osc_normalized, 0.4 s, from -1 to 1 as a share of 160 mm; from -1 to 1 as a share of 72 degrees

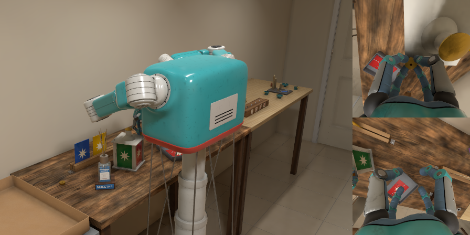R 435 -248 266, 30 3 -95, -35 -92 -14, 50, tips 0 -32 123, 32 0 123, 0 32 123, -32 0 122. L 350 -56 159, 1 -1 -100, 34 94 -1, 20, tips 0 16 122, 17 0 122, 0 -17 122, -16 0 123. Base. Camera -800 1154 829, 58 -74 -33, -78 -62 3

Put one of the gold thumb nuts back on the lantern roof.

[0.000, 0.000, 0.000, 0.000, 0.000, 0.000, 0.20, 0.000, 0.000, 0.000, 0.000, 0.000, 0.000, 0.000, 0.000, 0.000, 0.000, 0.000, 0.000, -0.001, -0.001, -0.009, 0.000, 0.000, 0.000, 0.92, 0.000, 0.000, 0.000, 0.000, 0.000, 0.000, 0.000, 0.000, 0.006, 0.000, 0.000, 0.000, 0.000, 0.000, 0.000]
